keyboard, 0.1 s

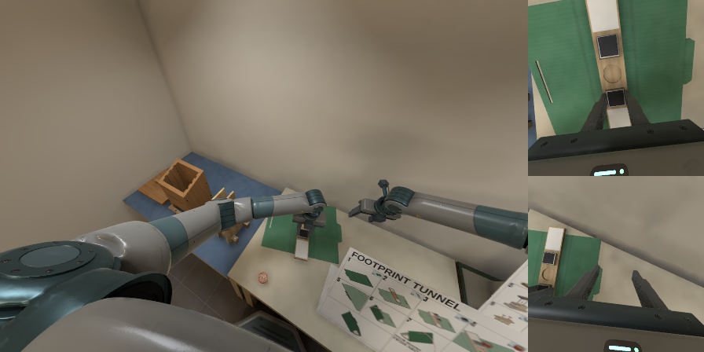R 433 695 420, 2 94 34, 97 7 -24, 76. L 186 787 388, 1 100 1, 97 0 -23, 40. Base. Camera 812, 0 72 70, 100 0 0

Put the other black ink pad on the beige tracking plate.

L> z36
